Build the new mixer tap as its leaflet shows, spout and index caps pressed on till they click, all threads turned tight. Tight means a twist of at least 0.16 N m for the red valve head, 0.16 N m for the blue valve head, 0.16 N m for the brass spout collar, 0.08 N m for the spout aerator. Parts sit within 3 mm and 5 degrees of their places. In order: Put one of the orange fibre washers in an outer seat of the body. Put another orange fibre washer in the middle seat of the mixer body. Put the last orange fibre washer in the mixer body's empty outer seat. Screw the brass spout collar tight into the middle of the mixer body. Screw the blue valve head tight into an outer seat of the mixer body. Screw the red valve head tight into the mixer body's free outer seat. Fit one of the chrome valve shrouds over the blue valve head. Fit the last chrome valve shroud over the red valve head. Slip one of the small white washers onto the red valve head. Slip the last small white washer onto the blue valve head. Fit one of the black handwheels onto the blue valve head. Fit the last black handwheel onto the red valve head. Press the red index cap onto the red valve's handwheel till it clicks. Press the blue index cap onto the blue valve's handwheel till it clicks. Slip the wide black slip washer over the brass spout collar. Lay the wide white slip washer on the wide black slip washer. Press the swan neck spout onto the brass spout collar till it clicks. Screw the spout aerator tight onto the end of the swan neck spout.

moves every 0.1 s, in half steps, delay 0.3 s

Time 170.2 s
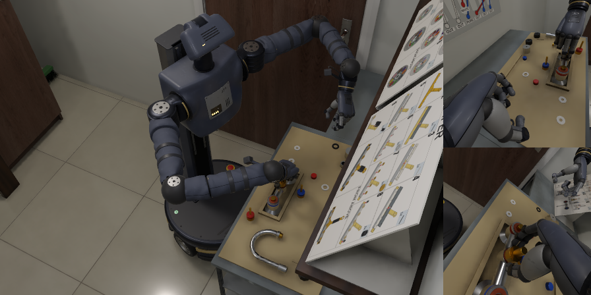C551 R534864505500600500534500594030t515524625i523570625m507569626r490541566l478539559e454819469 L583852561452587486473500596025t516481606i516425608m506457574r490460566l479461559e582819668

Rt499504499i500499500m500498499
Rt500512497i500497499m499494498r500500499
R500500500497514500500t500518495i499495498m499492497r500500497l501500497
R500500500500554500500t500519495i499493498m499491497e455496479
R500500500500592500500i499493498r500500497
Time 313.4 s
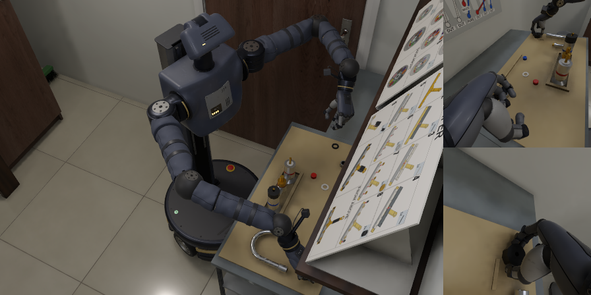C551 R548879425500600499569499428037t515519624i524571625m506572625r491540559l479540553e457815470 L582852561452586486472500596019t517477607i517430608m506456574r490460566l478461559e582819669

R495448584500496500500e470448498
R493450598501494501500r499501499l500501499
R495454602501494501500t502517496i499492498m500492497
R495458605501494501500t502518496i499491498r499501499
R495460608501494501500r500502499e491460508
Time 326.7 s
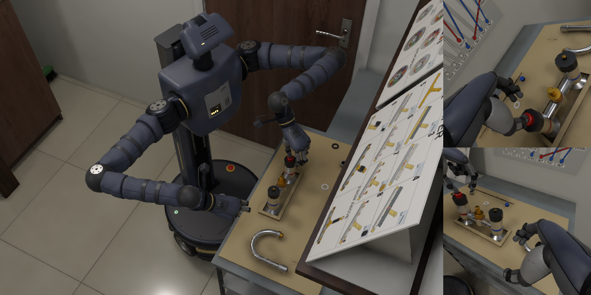C551 R492851474516587547595499469054t515512624i524581625m507581625r490540566l478539559e385815479 L545848518504600497445504583032t515476624i524429626m507430625r490460566l479461560e587804597

L508532499t500499501
hold
L507532501
Lt500498501
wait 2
L506524500
L504514501
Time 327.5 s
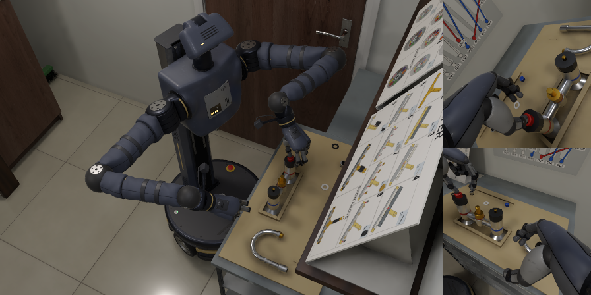C551 R492851474516587547595499469054t515512624i524581625m507581625r490540566l478539559e385815479 L545847517504600498445504583032t515477625i524429626m507430625r490460566l479461560e587804597

L503504503t500499500
L499496507
L490496518
L482498527t500501500
L484508524
L491516513t500494500i499505500m500504501
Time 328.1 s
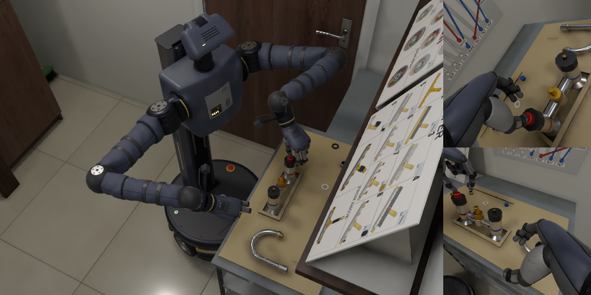C551 R492852473516587548595499469054t515512624i524581625m507581625r490540566l478539559e385815479 L544847520505600498444504583031t515475625i524429626m507430625r490460566l479461560e587803598

L499520504i499506500
L500518500i500506500m500505500
L500512500t500494500i500506500m500506500
Lt500499500i500506500m500506500
Li500506500m500506500
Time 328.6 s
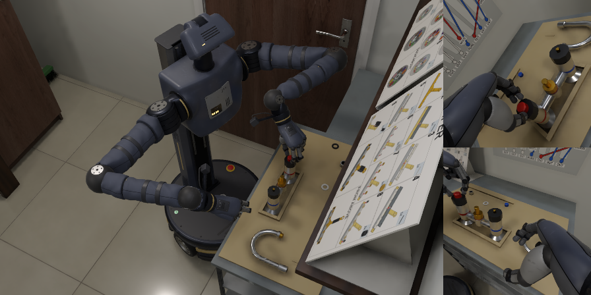C551 R492852473516587547595499469054t515512624i524581625m507581625r490540566l478539559e385815479 L543851522505600498444505583021t515470625i524435626m507434626r490460566l479461560e588805598

Lt500496499i500502499m500502499
Lt501487496i499505498m499504497r500500498l500500499
Lt502478493i498507497m499507496r500500497l500500497
L500498500t503474490i498511496m499510495l501500497
Lt502476491r500500497
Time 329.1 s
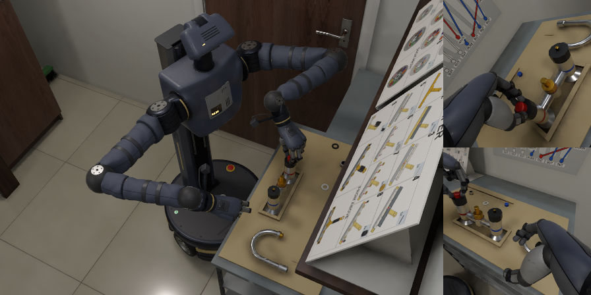C551 R492852473516587547595499469054t515512624i524581625m507581625r490540566l478539559e385815479 L543851522505600498444505583016t515470625i524439626m506438625r490460566l479461560e588805598

L501494499m500511496r500500497l501499497
hold
L500494500r500500497
Lr500500497l500500498
hold
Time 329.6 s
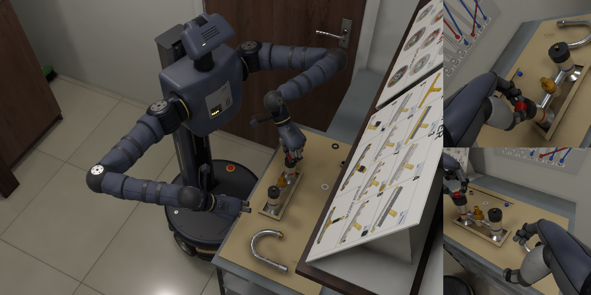C551 R492852473516587547595499469054t515512624i524581625m507581625r490540566l478539559e385815479 L543851522505600498444504583014t515467624i524439625m506438625r490460561l479460555e588805598

Lr500499497l500500498
R496500499 Lt501482494i498508497m500508496r500499499
R478500480500504500500 L500498500t500494498i499503499m500503499r500500501l500500501
R458500460500508500500 L500500500t500501500i500499500m500499500
R448500454500508500500 Lt500502500i500498500m500498500
R453500456500506500500 L499500501500498500500t500503500i500497500m500497500
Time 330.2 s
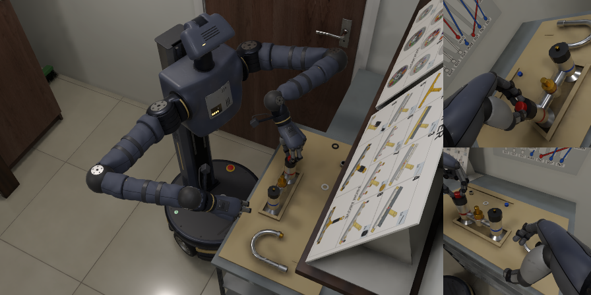C551 R492852473516587547595499469054t515512624i524581625m507581625r490540566l478539559e383815480 L543851522505600498444505583014t515467624i524439625m506438626r491459558l479460552e588805598

R473500473500504500500 Lt500503500i500496500m500496500
L500496500t500503500r500500502l500500501
L504476496501504501500t500507500i500493500m500494500l500500502
L513458485501512501500e499476513
L535474454501534501500t500504500r500500502l500500502
